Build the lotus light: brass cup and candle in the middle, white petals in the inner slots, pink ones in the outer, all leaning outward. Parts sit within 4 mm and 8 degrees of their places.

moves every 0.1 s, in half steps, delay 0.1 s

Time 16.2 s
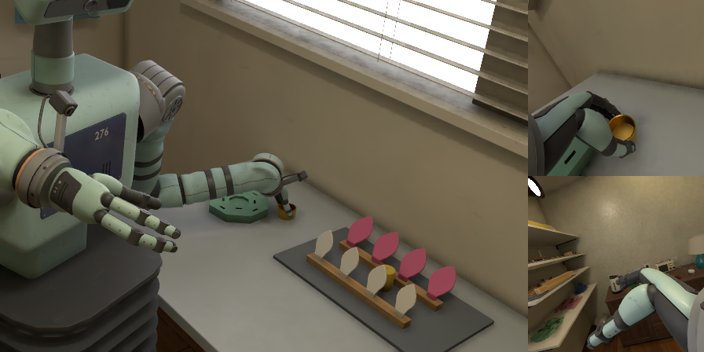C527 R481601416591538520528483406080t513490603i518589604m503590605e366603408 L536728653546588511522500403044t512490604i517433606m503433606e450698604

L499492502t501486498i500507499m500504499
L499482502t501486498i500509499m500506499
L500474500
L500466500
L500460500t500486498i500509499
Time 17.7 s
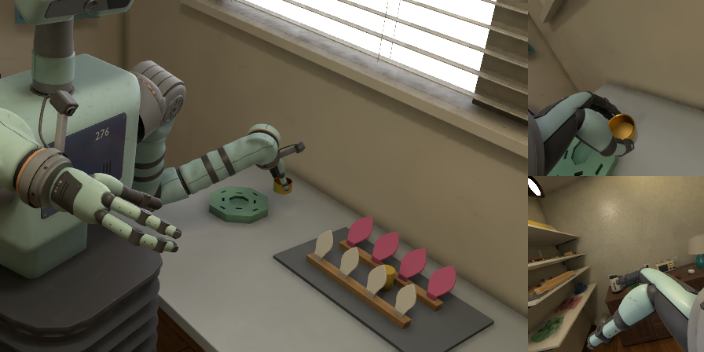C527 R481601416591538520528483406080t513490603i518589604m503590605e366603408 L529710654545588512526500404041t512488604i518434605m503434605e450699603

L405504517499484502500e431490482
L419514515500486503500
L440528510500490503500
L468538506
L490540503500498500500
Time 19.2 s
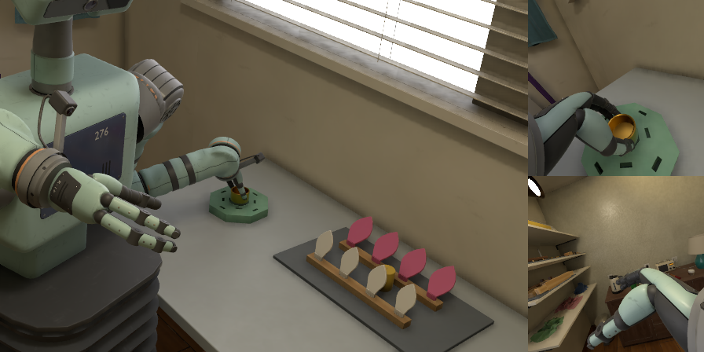C527 R481601416591538520528483406080t513490603i518589604m503590605e366603408 L505722658542589518539500408041t513488604i517434605m504434605e430696595

L500506500
L500506500
L499504502
L499504502
hold
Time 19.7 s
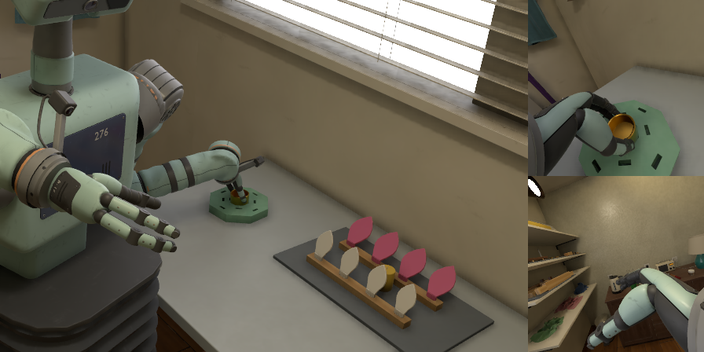C527 R481601416591538520528483406080t513490603i518589604m503590605e366603408 L505724658542589518539500408041t513488604i517434605m504434605e430696596

hold
hold
L502496501
L502490501
L502486501
L500486500
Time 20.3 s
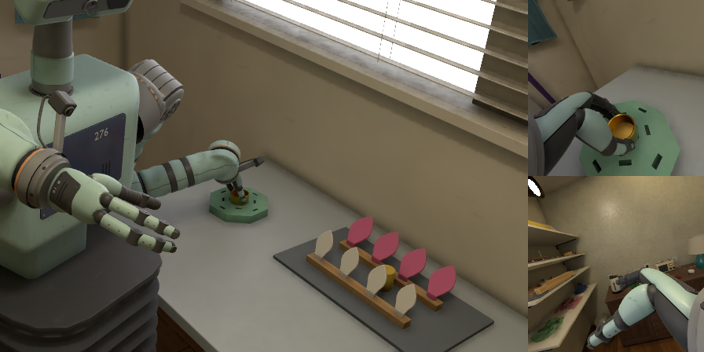C527 R481601416591538520528483406080t513490603i518589604m503590605e366603408 L505723658542589518539500408041t513488604i517434605m504434605e430696596

L500486500
L500486500
L500490500
hold
hold
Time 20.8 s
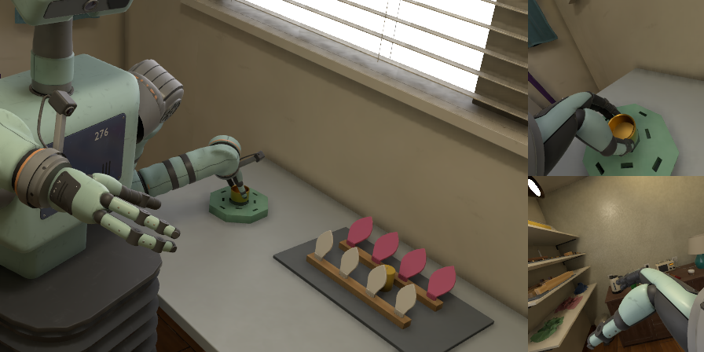C527 R481601416591538520528483406080t513490603i518589604m503590605e366603408 L505721658542589518539500408041t513488604i517434605m504434605e430696596

L502502501500500503500
L502506501499500504500
L500506500
L499506502499500502500
L499506502
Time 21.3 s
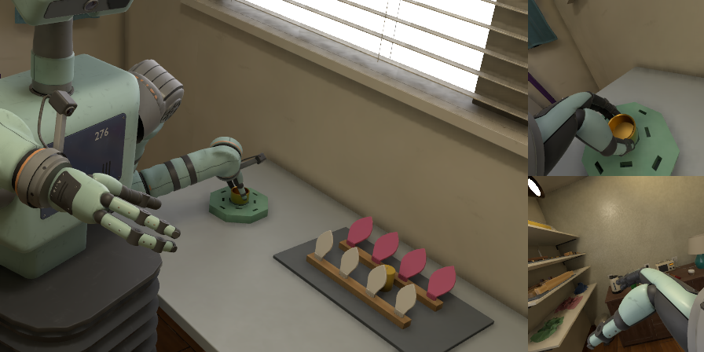C527 R481601416591538520528483406080t513490603i518589604m503590605e366603408 L505722658540590517539501408041t513488604i517434605m504434605e431696596

L500506500
L500506500
L500506500
L500504500
L500504500
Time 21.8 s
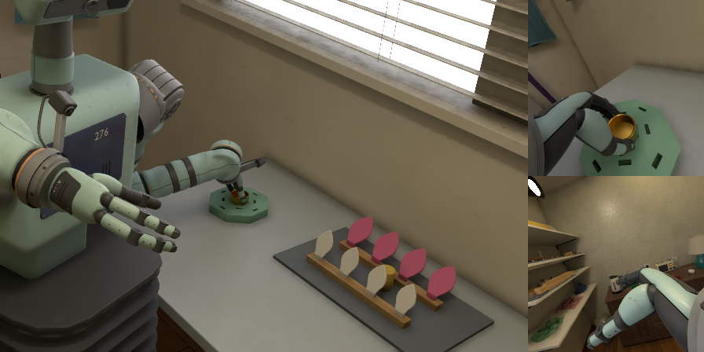C527 R481601416591538520528483406080t513490603i518589604m503590605e366603408 L505724658540590517539501408041t513488604i517434605m504434605e431696596

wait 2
Lt499486498i500509499
hold
Lt499489499i500507499m500504499
Lt500496500i500502500m500501500
Lt500501500i500499500m500499500
Lt500501500i500499500m500499500
Lt500502500i499498500m500498500
Lt500502500i499498500m500497500
Lt500506500i500494500m500493500
Lm500492500
